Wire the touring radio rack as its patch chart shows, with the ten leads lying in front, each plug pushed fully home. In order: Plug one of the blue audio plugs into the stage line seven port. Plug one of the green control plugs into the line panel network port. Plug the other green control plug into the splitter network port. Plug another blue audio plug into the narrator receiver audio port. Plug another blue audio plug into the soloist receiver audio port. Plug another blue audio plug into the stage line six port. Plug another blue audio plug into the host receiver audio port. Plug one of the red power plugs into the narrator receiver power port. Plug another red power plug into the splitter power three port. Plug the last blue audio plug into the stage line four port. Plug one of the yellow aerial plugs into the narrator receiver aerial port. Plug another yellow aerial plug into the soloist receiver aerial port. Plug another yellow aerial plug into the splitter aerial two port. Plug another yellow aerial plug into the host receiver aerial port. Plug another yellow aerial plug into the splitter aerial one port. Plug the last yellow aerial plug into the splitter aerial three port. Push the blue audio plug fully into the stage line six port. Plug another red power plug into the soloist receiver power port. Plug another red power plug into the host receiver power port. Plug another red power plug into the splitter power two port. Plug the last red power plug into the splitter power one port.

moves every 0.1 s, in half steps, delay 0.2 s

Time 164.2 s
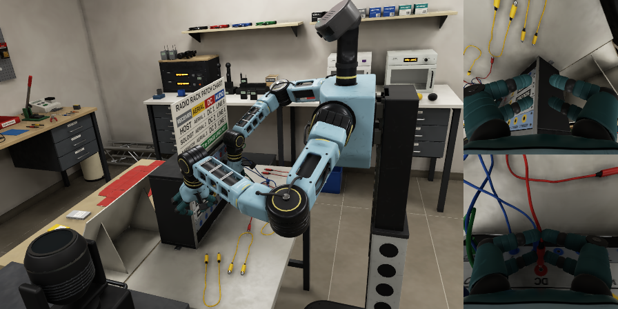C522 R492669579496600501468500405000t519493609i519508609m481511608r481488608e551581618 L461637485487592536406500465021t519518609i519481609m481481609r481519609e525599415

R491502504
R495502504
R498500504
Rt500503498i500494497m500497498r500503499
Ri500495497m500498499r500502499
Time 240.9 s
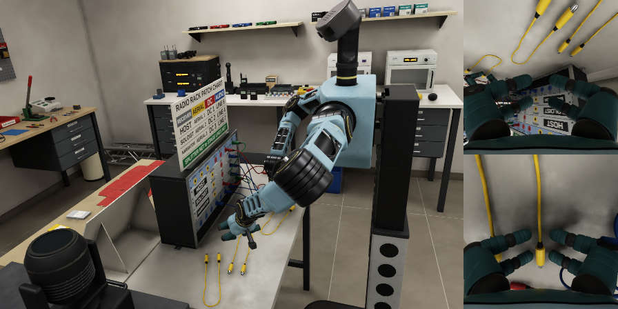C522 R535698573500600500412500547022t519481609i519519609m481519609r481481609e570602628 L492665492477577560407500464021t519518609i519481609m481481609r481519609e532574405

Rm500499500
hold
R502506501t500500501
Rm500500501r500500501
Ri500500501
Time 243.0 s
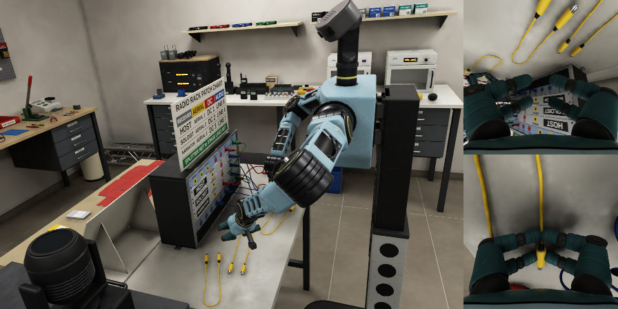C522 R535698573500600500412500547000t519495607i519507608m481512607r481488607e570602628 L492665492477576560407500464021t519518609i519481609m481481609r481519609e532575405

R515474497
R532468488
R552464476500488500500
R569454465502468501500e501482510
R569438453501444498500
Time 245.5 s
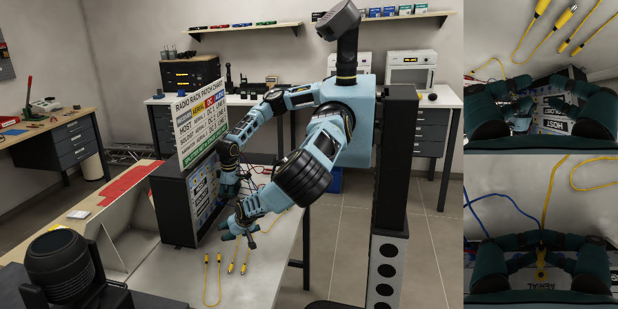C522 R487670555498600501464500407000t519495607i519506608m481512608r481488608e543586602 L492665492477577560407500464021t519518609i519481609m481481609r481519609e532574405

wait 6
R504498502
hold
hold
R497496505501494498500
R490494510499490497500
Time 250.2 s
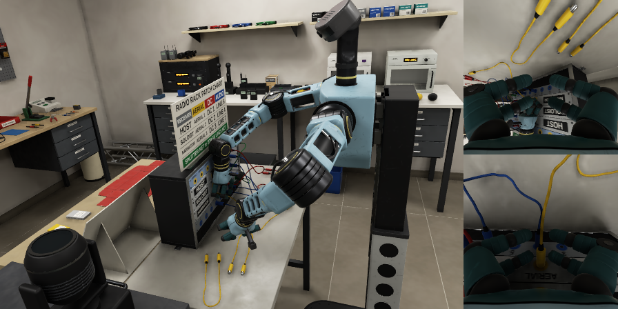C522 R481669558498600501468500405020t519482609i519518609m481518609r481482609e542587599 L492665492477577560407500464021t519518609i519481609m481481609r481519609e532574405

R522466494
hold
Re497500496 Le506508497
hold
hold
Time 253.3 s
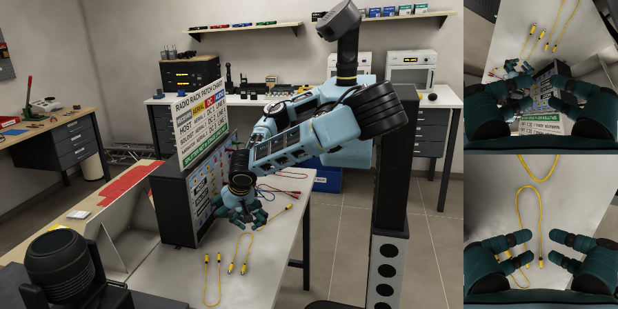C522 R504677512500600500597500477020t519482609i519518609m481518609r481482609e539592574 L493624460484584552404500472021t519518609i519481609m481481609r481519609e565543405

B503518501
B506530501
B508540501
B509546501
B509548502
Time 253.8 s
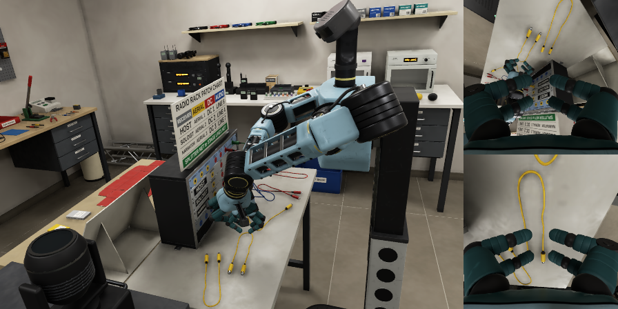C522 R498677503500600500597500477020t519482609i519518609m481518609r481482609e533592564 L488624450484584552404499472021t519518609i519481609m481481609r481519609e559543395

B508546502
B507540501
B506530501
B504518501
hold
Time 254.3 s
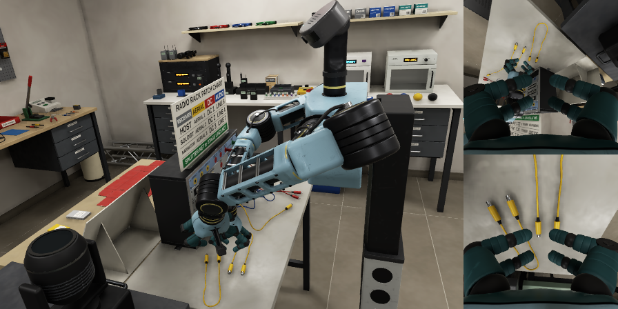C522 R485677482500600500597500477020t519482609i519518609m481518609r481482609e521592545 L475625429484584553404500471021t519518609i519481609m481481609r481519609e548542376

hold
hold
hold
hold
hold
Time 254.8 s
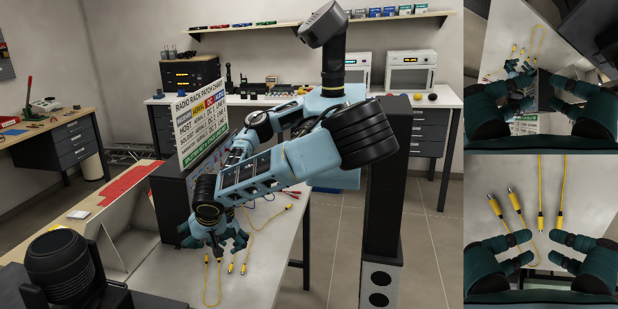C522 R485677482500600500597500477020t519482609i519518609m481518609r481482609e520592543 L475624429484584552404499471021t519518609i519481609m481481609r481519609e547543375

hold
hold
hold
hold
hold
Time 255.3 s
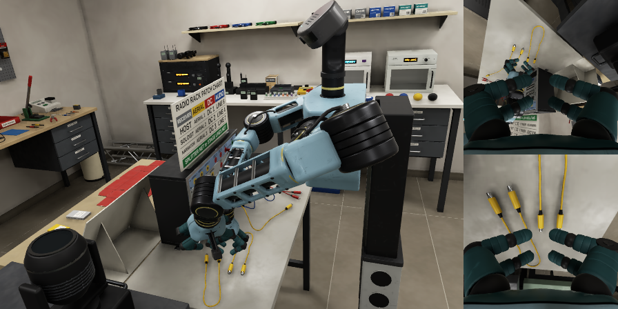C522 R485677481500600500597500477020t519482609i519518609m481518609r481482609e520592543 L475624428484584552404500471021t519518609i519481609m481481609r481519609e547543375

hold
R504518509
R507542517
R509572530500498500500
R509588534e521558503
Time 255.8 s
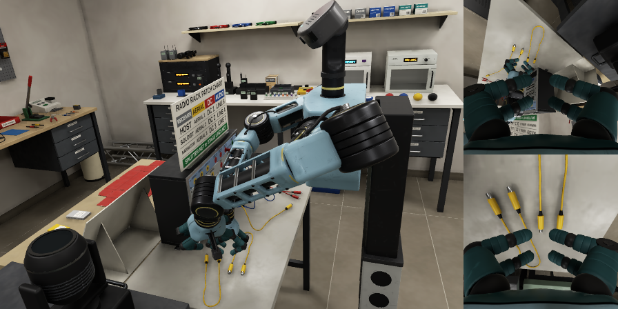C522 R485680482500600500597500477020t519482609i519518609m481518609r481482609e520594543 L475624428484584552404500471021t519518609i519481609m481481609r481519609e547543375

R507584529e524558497
R507568517
R506544510
R504526505
R504514502
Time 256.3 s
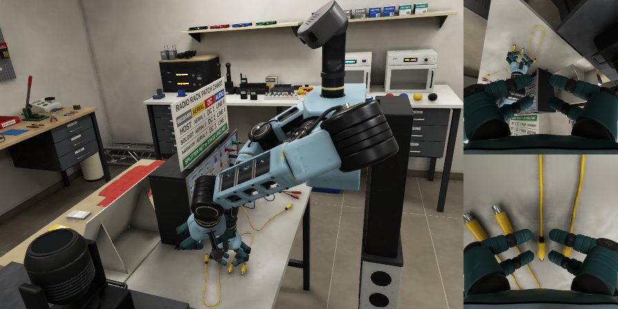C522 R486696487501600500598499478020t519482609i519518609m481518609r481482609e524604543 L475624428484584552404500471021t519518609i519481609m481481609r481519609e547543375

R502510501
R502508501
R502506501
R502506501
Ri500500501m500500501r500499501
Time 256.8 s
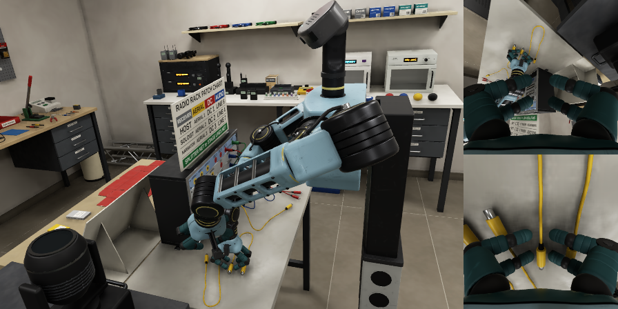C522 R486698487500600500598500478020t519482609i519518608m481518608r481483608e525605542 L475624428484584552404499471021t519518609i519481609m481481609r481519609e547543375

Rt500500501
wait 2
Rt500504501i500496501m500496501r500504501
hold
Rt500504501i500496501m500496501r500504501
R504506502t500505501i500496501m500496501r500504501
Ri500496501m500496501r500504501
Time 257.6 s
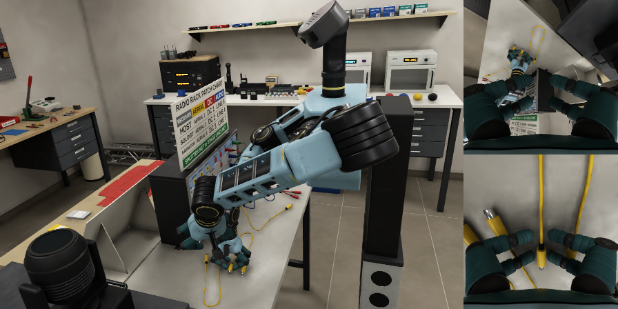C522 R486698487500600500598500478013t519486609i519515609m481515608r481486609e525605541 L475624428484584552404500471021t519518609i519481609m481481609r481519609e547543374

Rt500505500i500495500m500501500r500499500
Rt500505500i500495500
Rt500505500i500495500
Rt500504501i500496501m500501501r500499501
Rt500501500i500499500m500499500r500501500
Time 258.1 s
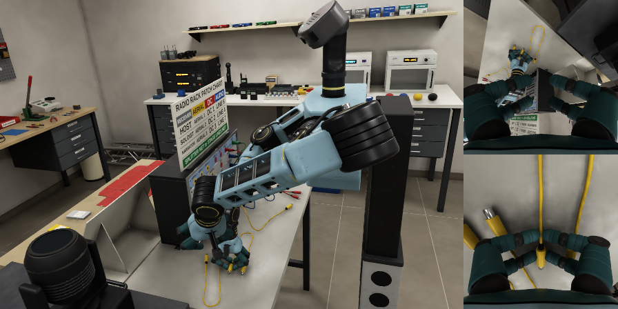C522 R486698487500600500598500478000t519493608i519509608m481514608r481487608e525605541 L475624428484584552404500471021t519518609i519481609m481481609r481519609e547543374

Rt500504497i500494495m500493496r500507496
Rt500507495i500489492m500488493r500512493
R504500502t500508494i500488491m500488492r500512492
R504488502t500507495
R501472510
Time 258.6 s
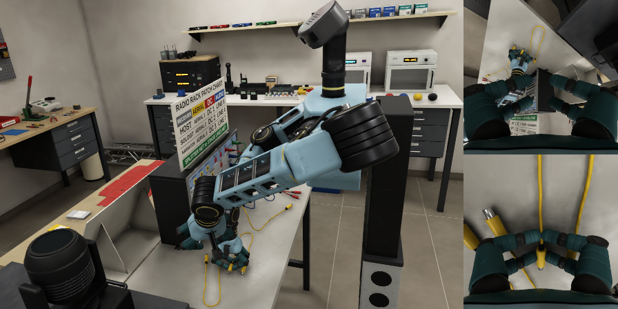C522 R486698487500600500598500478000t519495608i519508608m481512607r481488607e525605541 L475624428484584552404500471021t519518609i519481609m481481609r481519609e547543375

R501458523i500489492
R505450550500512500500
R507444583500532500500
R510440610498560499500m500489493e499454620
R515436627498586499500e512450632
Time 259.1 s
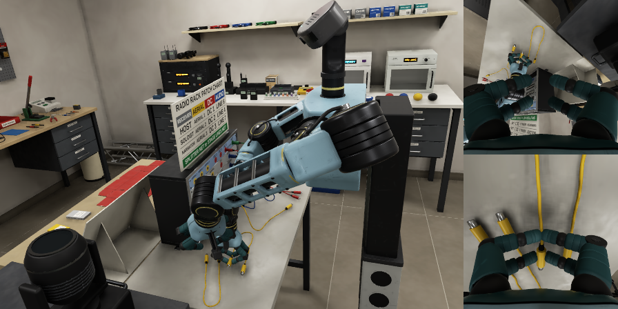C522 R486691492499600500597501475000t519495608i519507608m481512607r481489607e523600552 L475624428484584552404500471021t519518609i519481609m481481609r481519609e547543375

R516434629498604499500e525452630
R517434623498614499500e537460620
R516436618498618499500e544462608
R515436615500620500500
R514434617500620500500
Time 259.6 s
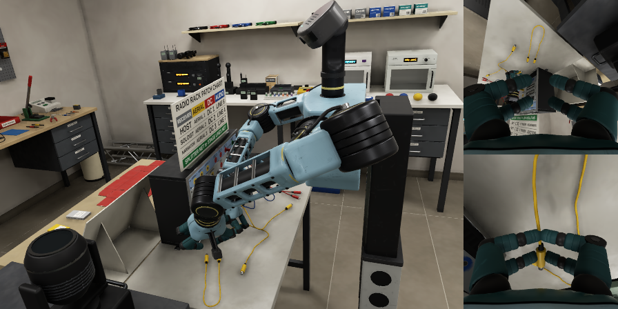C522 R488678518498600499560500420000t519495608i519506608m481512608r481488608e528591580 L475624428484584552404500471021t519518609i519481609m481481609r481519609e547543374

R511432622500616500500
R507434620500604500500
R501440615500582500500
R496454596500556500500
R490470572
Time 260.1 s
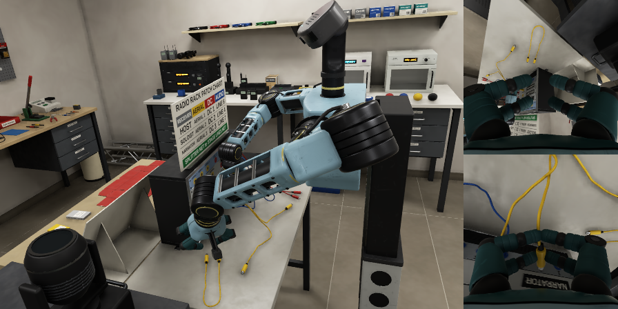C522 R490664543497600500482500402000t519495608i519506608m481512608r481488608e542584598 L475624428484584552404500471021t519518609i519481609m481481609r481519609e547543374

R486484547
R486494526e499488502
R490500515e493492496
R493500508503500499500e495494497
hold
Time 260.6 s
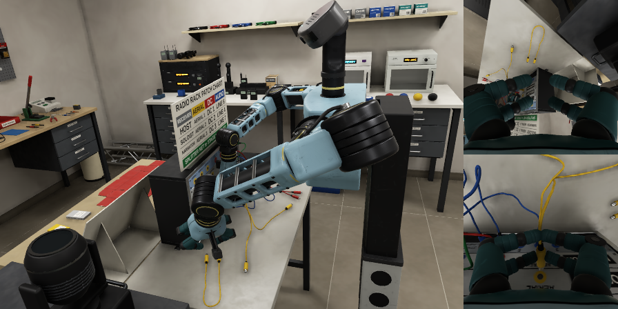C522 R488659555497600501464499407000t519495608i519506608m481512608r481488608e546581602 L475624428484584552404500471021t519518609i519481609m481481609r481519609e547543375

hold
hold
R494496503498500499500
R485494508
R479496509
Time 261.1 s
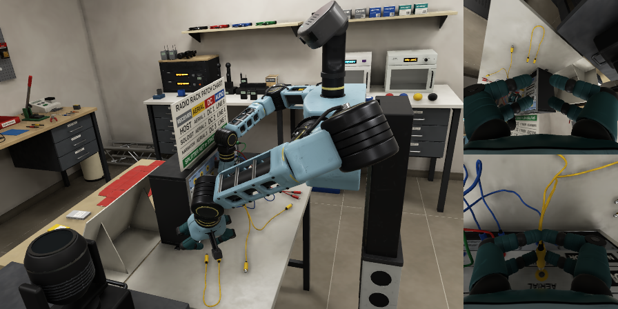C522 R487659556497600502464500407000t519495607i519507608m481512608r481488608e545581601 L475624428484584552404500471021t519518609i519481609m481481609r481519609e547543375

R482498508498498499500
R485502508
R487504507500500500500
R488502505
R490500506
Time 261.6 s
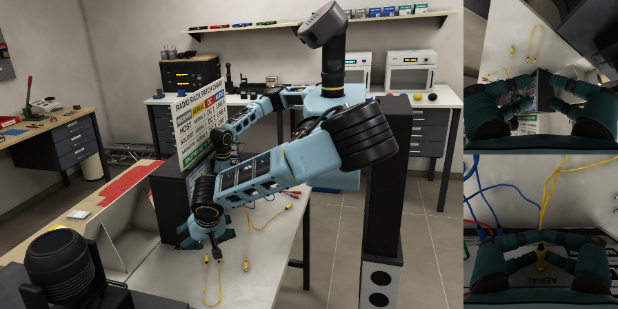C522 R483659557499600500465500406000t519495607i519507608m481512608r481488608e543581600 L475624428484584552404500471021t519518609i519481609m481481609r481519609e547543375

R487498507
R486498508
R484500509
R481500510
hold
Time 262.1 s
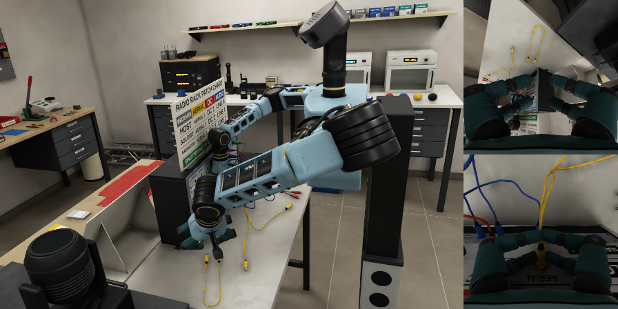C522 R481659558499600501465500406000t519495607i519507608m481512608r481488608e542582599 L475624428484584552404499471021t519518609i519481609m481481609r481519609e547543374

R486500508
hold
hold
hold
hold
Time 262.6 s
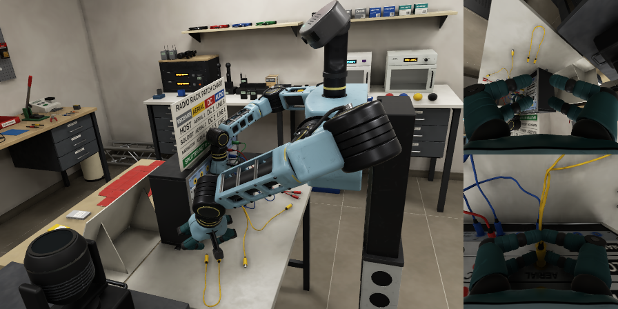C522 R480659558498600501465500406000t519495607i519507608m481512608r481488608e542582598 L476624428484584552404499471021t519518609i519481609m481481609r481519609e547543374

R496500503
R503500499
R505500498r500511492
R505500498m500489492
hold
hold
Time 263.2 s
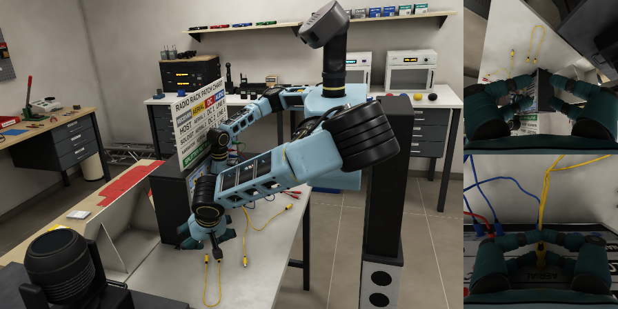C522 R480659558498600501465500406000t519495607i519507608m481512608r481488608e542582599 L475624428484584552404500471021t519518609i519481609m481481609r481519609e547543374

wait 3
Rt500501498i500494494m500493495r500507495
Rt500493501i500504499m500500499r500500499
Rt500488502i500511501m500505501r500494501
Rt500487502i500512501m500506501r500494501
Rm500506501r500494501
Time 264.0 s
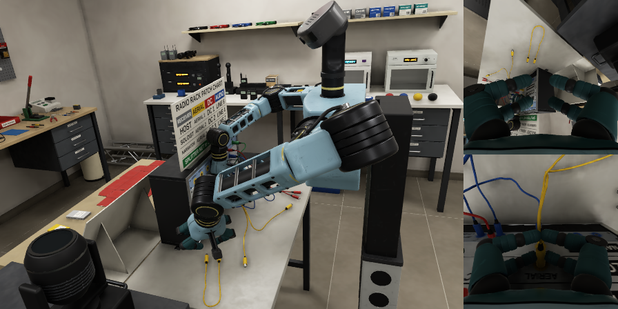C522 R480659558498600500465500406005t519489608i519510608m481514608r481486608e542582599 L475624428484584552404500471021t519518609i519481609m481481609r481519609e547543375

Rt500497501i500504501m500503501r500497501
Ri500501500r500499500
R504498502t500501500
R506490501r500501500
R510480499
R519466494m500499500
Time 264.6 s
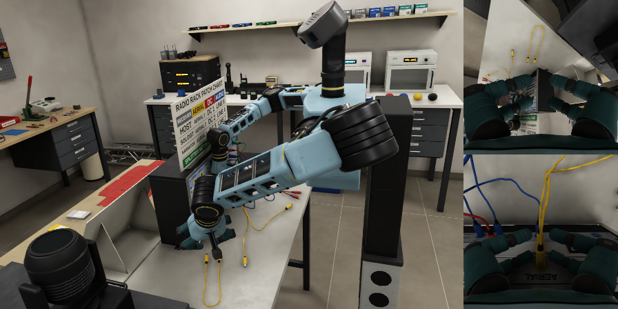C522 R480659558498600500465500406020t519482609i519518609m481519609r481481609e542582599 L475624428484584552404500471021t519518609i519481609m481481609r481519609e547543374

R526458489
R537458470498500499500
R547468448499496497500e501480503
R552490417499476497500
R552514392500450496500
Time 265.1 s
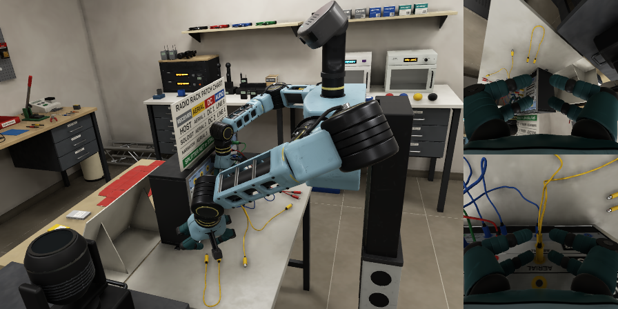C522 R486651553498600500465500406020t519482609i519518609m481518609r481482609e544578601 L475624428484584552404500471021t519518609i519481609m481481609r481519609e547543374

R543536382499418497500
R532548383499396497500
R523552392498382499500e444526435
R517550398498378499500e445524429
R512548402498376499500e449520427
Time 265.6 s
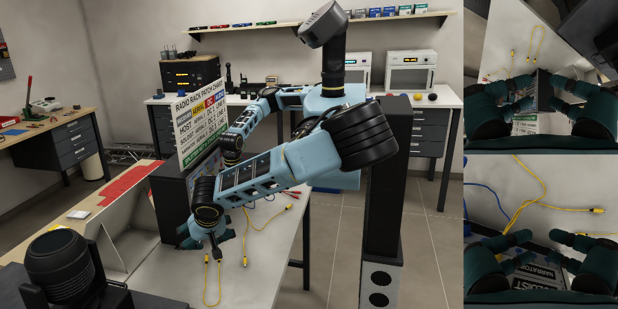C522 R494658530500600500523500403020t519482609i519518609m481518609r481482609e534582591 L475624428484584552404500471021t519518609i519481609m481481609r481519609e547543374

R510548398497376501500e451522419
R506552392499376502500
R504554384499382502500
R507552383499398502500
R507548390499420502500
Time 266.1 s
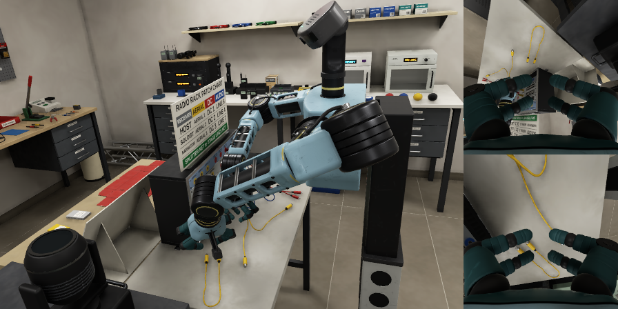C522 R496669507501600501591499459020t519482609i519518609m481518609r481482609e524587573 L475624428484584552404500471021t519518609i519481609m481481609r481519609e547543375

R509538412499452502500
R508526436
R508516461496494503500
R505510478
R504504489499500502500
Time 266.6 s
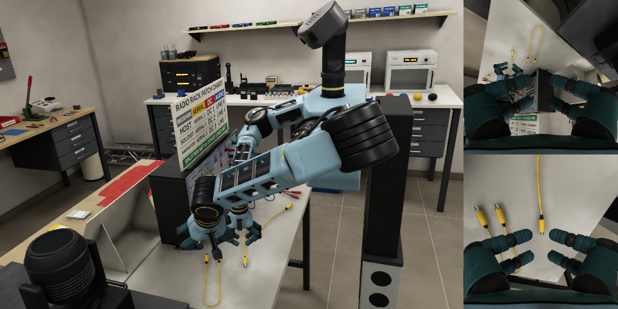C522 R497677489501600501600499494020t519482609i519518609m481518609r481482609e521593556 L475624428484584552404500471021t519518609i519481609m481481609r481519609e547543375

R503502495
hold
hold
hold
hold
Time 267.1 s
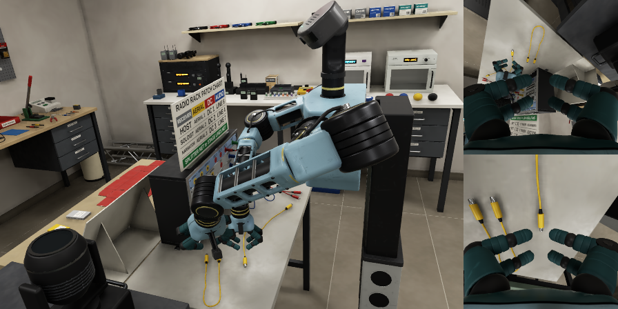C522 R497678487500600500600500494020t519482609i519518609m481518609r481482609e521594554 L475624428484584552404500471021t519518609i519481609m481481609r481519609e547543375

R503518511
R503538520
R504566534497498501500e510526510
R503582540497496501500
R504580534
R504564523
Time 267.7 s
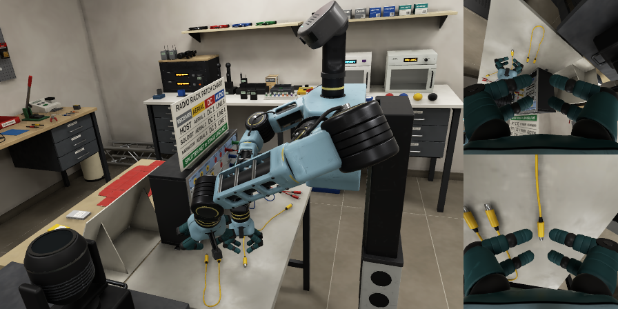C522 R497687492500600500600500495020t519482609i519518609m481518609r481482609e522598556 L475624428484584552404500471021t519518609i519481609m481481609r481519609e547543375

R503542511
R503526504
R502514501
R502510501
R504508502
